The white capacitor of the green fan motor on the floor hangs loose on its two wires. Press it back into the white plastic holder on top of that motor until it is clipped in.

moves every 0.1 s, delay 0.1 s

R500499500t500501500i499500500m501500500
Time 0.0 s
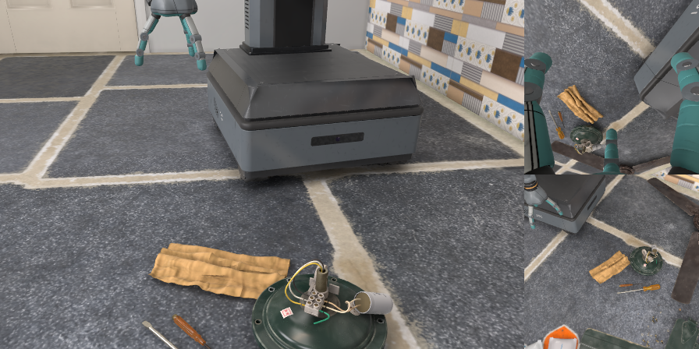C527 R454552495500600500596500527142t500418647i571541647m429541647e462412501

R500500498500501500500t500512500i490494500m510494500
R499500496500502501500
R498501493500503501500t500510499i491495499m509495499
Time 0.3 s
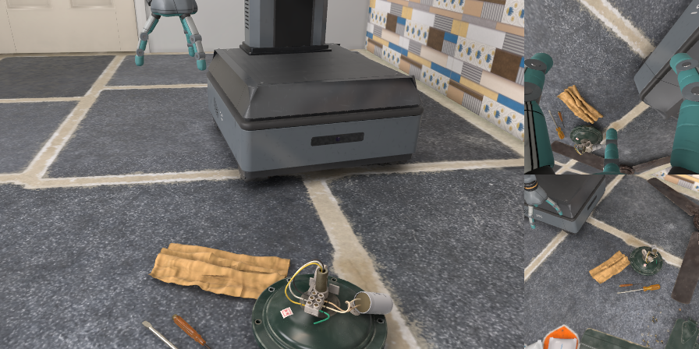C527 R454552495500600500596500527140t500422647i568539647m432539647e462411501

R498502491500504501500t500507499i491495499m509495499
R497504483499508502500t500506500i490495500m510495500
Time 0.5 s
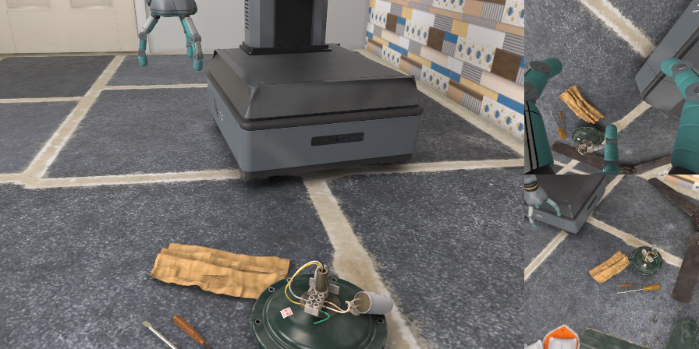C527 R454553494500600500597500525123t500430647i560535647m440535647e462412500

R495506471499513502500t500505500i490494500m510494500
R494509459498518503500t500506500i489494500m511494500
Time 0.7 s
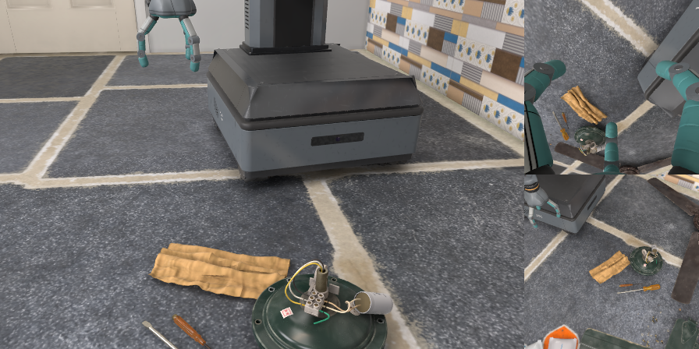C527 R453553492499600500597501522112t500435646i554532646m446532646e462412499

R494510450497522503500t500507500i490494500m510494500
R497511445496524503500t500508500i490494500m510494500
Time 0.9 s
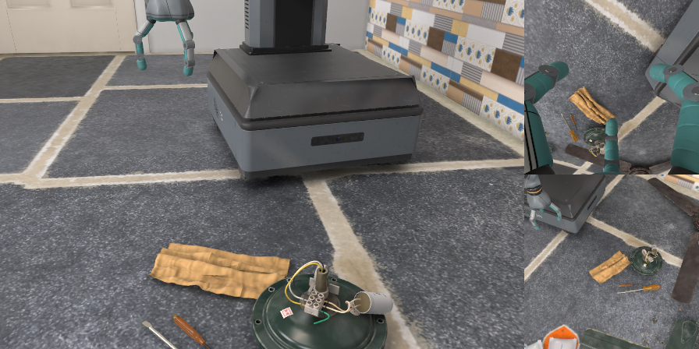C527 R452554487498600499599502514100t500438646i548528647m452528647e464414496

R500511442495525503500t500509500i491494500m509494500
R504510440495525502500t500509500i496497500m504497500
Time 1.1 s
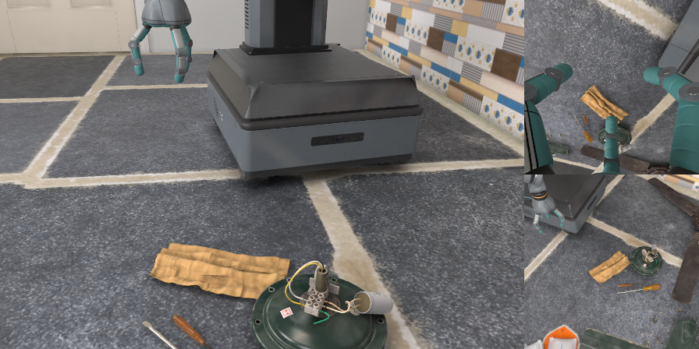C527 R451556479496600498600504501087t500443647i542525647m458525647e466417491

R508510439494525501500t500509500i496498500m504498500
R511509439494525500500t500510500
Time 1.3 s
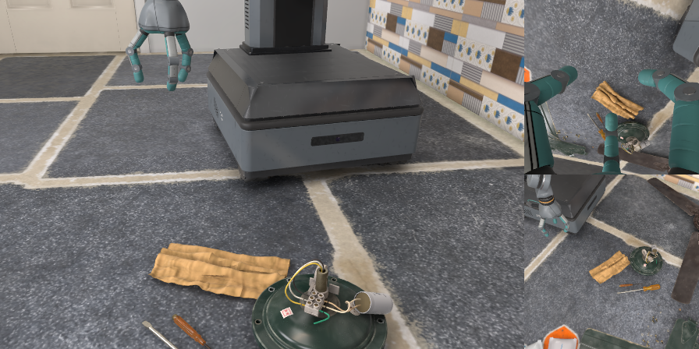C527 R451558469494600496599505488077t500449646i538522647m462522647e469419486

R515509439493524500500t500506499i490494498m510494498
R519508439493524499500t500504500i499499500m501499500
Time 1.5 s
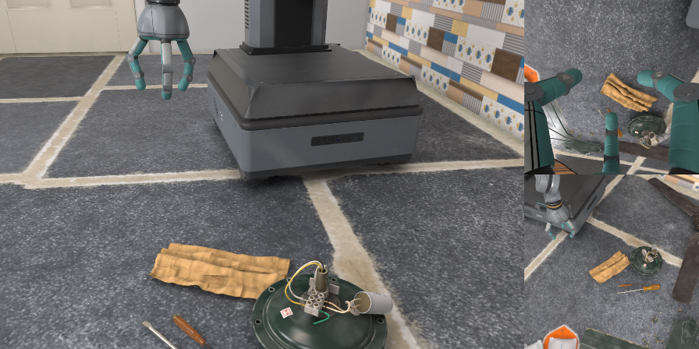C527 R453560460493600494596505474071t500454647i537521647m463521647e473422482

R523508438492524498500t500508499i491495498m509495498
R526507439492524497500t500501501i504502501m496502501
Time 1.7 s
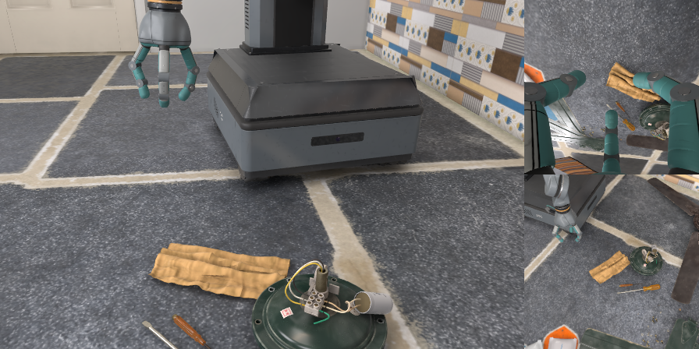C527 R456561448492599491591503459062t500458646i533519646m467519646e479426476

R529506439492523496500
R532505441492522495500
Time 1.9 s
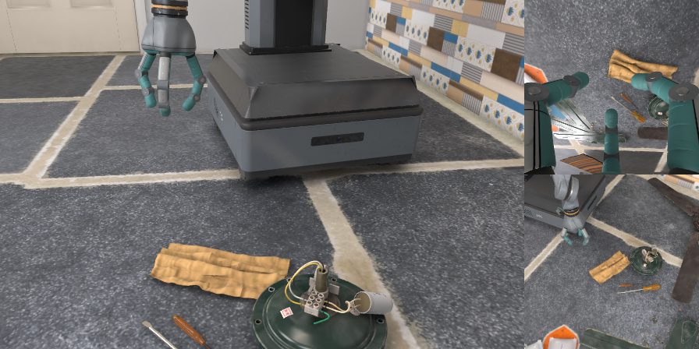C527 R459562441493599489587501450056t500462646i530517646m470517646e481428474

R534504442492522494500t500499500
R537503444492521493500i501501500m499501500
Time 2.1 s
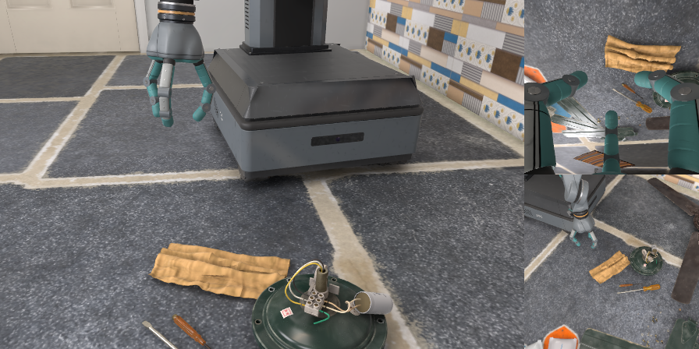C527 R464563431493599486580497440065t500459647i535520647m465520647e485431470

R539503446492521492500
R542502448492520492500
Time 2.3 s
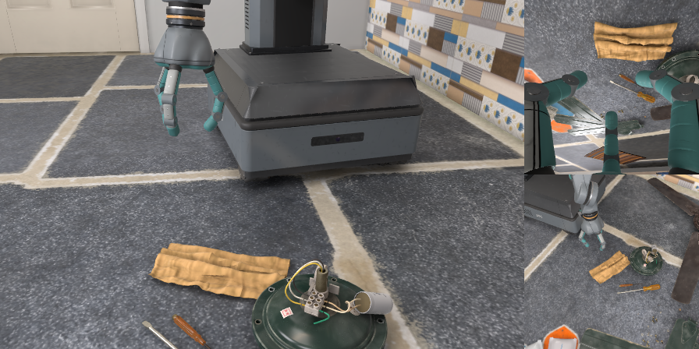C527 R469564422495598483572492431066t500459647i536520647m464520647e489433467

R544501449492519491500
R546501450493519490500
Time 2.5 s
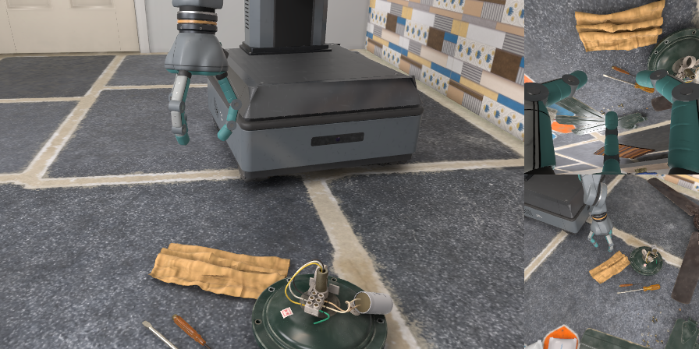C527 R475565414497598479563486424067t500459647i536521647m464521647e494436464

R547500452493518490500
R549499454493518489500
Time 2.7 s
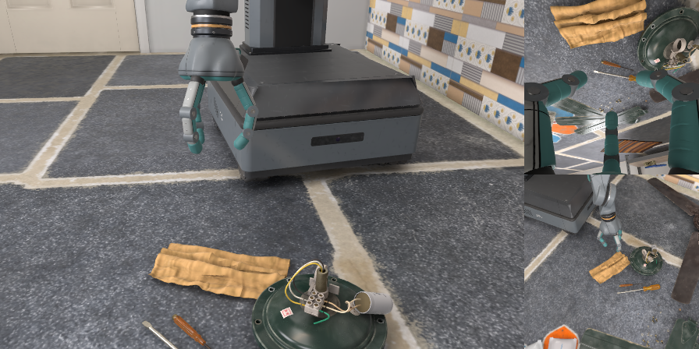C527 R482565406499597476554480419067t500459647i536521647m464521647e498438462

R551498456493517489500
R553497458494517488500
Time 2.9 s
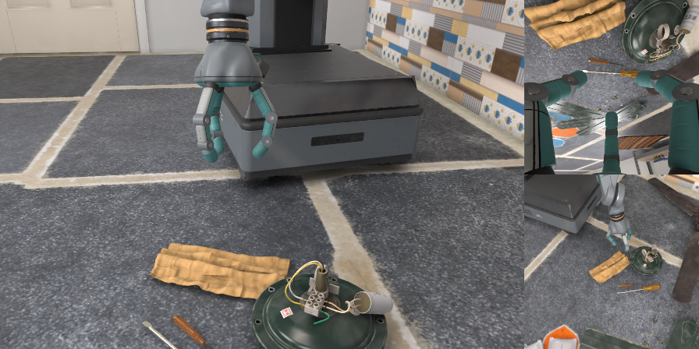C527 R490565399502596473545475414067t500459647i536521647m464521647e503441460

R554497460495516487500
R555496462495515487500
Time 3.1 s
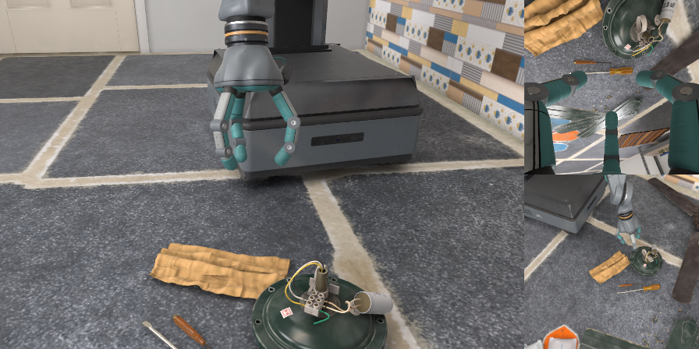C527 R500565390506595468533468411067t500459647i536521647m464521647e510444458

R556496464495515486500
R557495466495514486500
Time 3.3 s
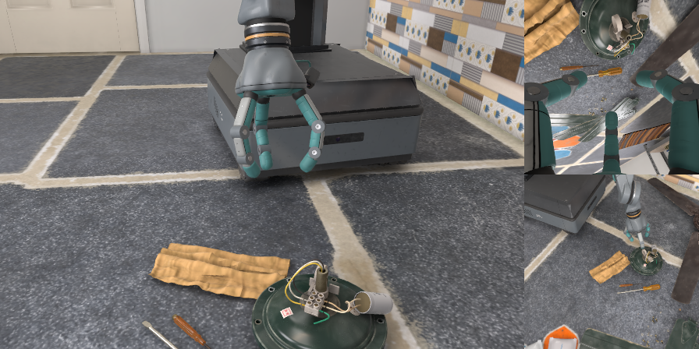C527 R506564386508594466525465410067t500459647i536521647m464521647e512446457

R559494467496514485500
R558493470497513485500
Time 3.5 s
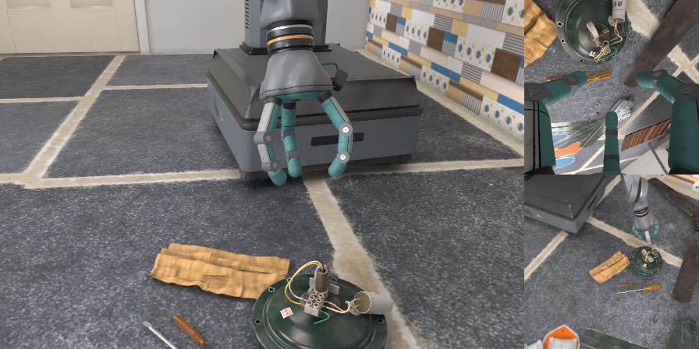C527 R517564379513592462513461409067t500459647i536521647m464521647e519449455

R555493473497512486500
R548493478498510488500
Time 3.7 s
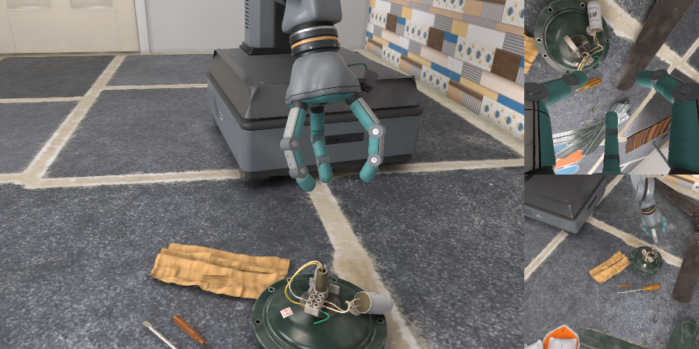C527 R527563374518590460503459409067t500459647i536521647m464521647e523451455

R541494483498508489500
R529495488499506492500
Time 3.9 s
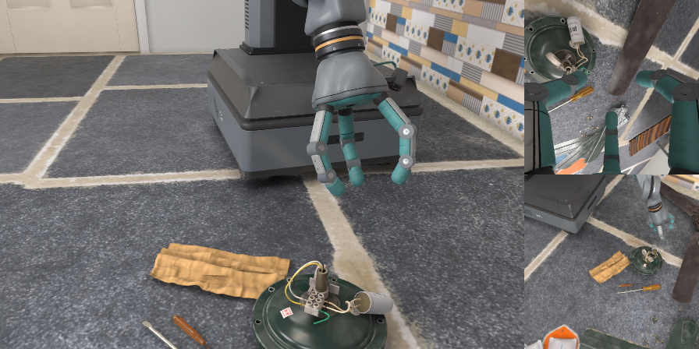C527 R534562371521588458495458409067t500459647i536521647m464521647e526453454

hold
hold
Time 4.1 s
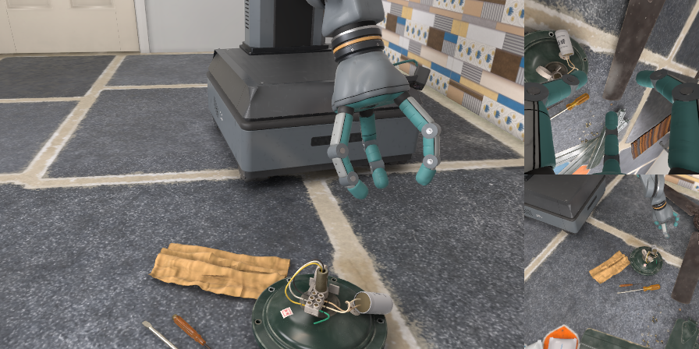C527 R539561369524587457490458410067t500459647i536521647m464521647e528454454

hold
hold
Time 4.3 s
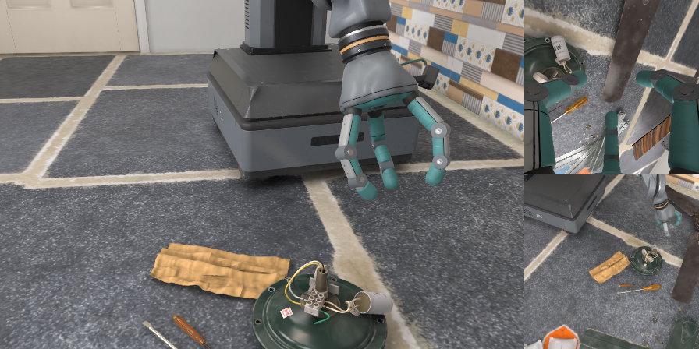C527 R540561368524587457489458410067t500459647i536521647m464521647e528454454

hold
hold
hold
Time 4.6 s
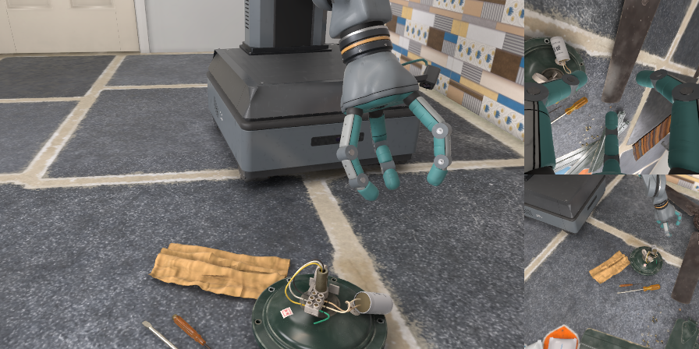C527 R540561368524587457489458410067t500459647i536521647m464521647e528454454

R500498501
R500497501
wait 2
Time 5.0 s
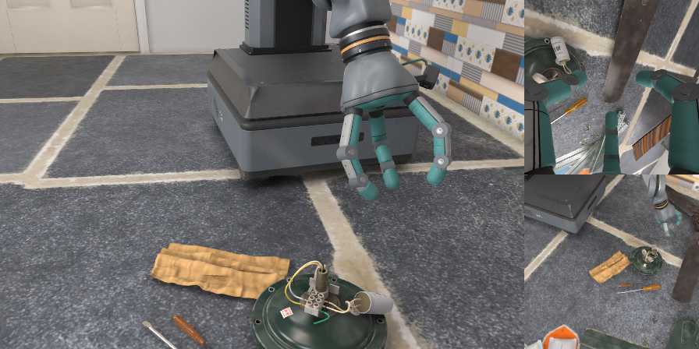C527 R540561368524587457489458410067t500459647i536521647m464521647e528454454

hold
hold
